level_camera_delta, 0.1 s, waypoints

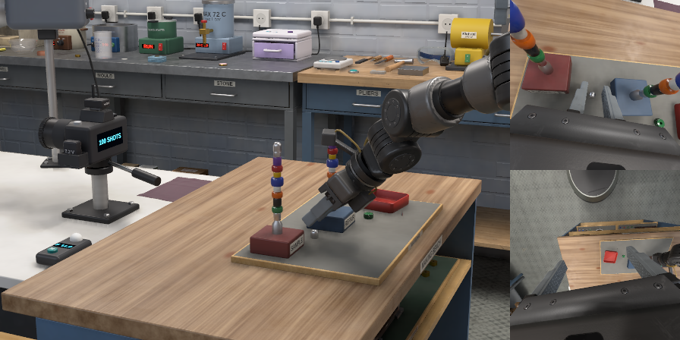R 462 130 1626, 0 100 0, -25 0 -97, 110. L 103 464 1438, -59 71 39, 55 0 83, 27. Camera 517, 0 25 97, 100 1 0

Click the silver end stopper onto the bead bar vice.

R500500500 L500504500500499500500
